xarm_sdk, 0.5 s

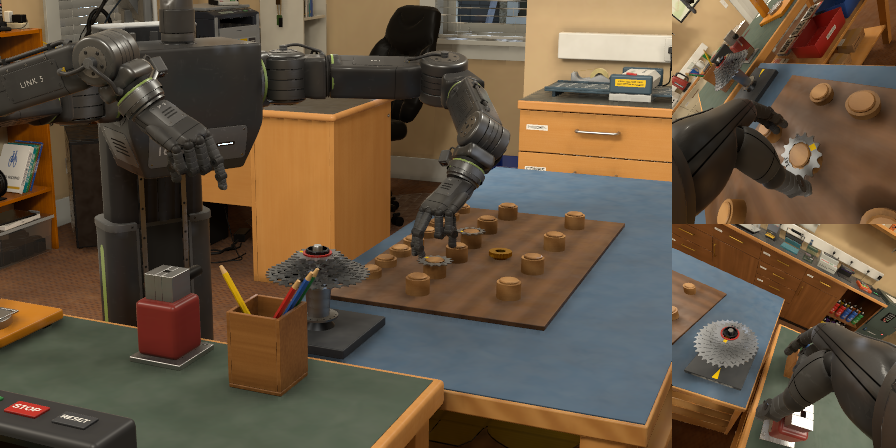R 575 -209 247, -11 27 -96, 92 39 0, 48, tips 12 -2 105, 12 80 105, 5 37 62, -8 34 55, -18 32 50. L 509 250 61, 0 -2 -100, -18 98 -2, 70, tips 12 2 105, 20 -80 106, 5 -81 105, -8 -34 55, -18 -33 50. Base. Camera 1859 -799 557, -82 52 -26, 54 84 -1
right.set_servo_cartesian([575.2, -209.1, 246.7, -180.0, -17.1, 112.8])
right.set_gripper_position(505)
right.move_thumb(12.4, -2.1, 104.8)
right.move_index(12.4, 80.2, 105.3)
right.move_middle(5.3, 36.7, 62.1)
right.move_ring(-7.9, 33.5, 55.3)
right.move_little(-17.6, 32.5, 49.8)
left.set_servo_cartesian([509.0, 250.1, 61.2, -178.8, -0.2, -169.8])
left.set_gripper_position(734)
left.move_thumb(12.2, 1.8, 104.6)
left.move_index(20.3, -80.1, 105.8)
left.move_middle(5.4, -80.8, 105.4)
left.move_ring(-8.4, -34.2, 55.4)
left.move_little(-17.9, -32.7, 49.7)
base.move(0.0, 0.0, 0.0)

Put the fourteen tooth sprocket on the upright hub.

right.set_servo_cartesian([575.1, -209.0, 246.8, -180.0, -17.2, 112.8])
right.move_thumb(12.0, -1.8, 104.7)
right.move_index(12.4, 79.6, 105.2)
right.move_middle(5.3, 36.7, 62.2)
right.move_ring(-7.9, 33.5, 55.4)
right.move_little(-17.4, 32.5, 49.2)
left.set_servo_cartesian([509.1, 251.0, 40.0, -179.0, 0.4, -169.8])
left.set_gripper_position(735)
left.move_thumb(12.3, 1.3, 104.6)
left.move_index(20.3, -79.7, 105.8)
left.move_middle(5.4, -80.4, 105.4)
left.move_ring(-8.5, -34.2, 55.5)
left.move_little(-17.6, -32.7, 49.7)
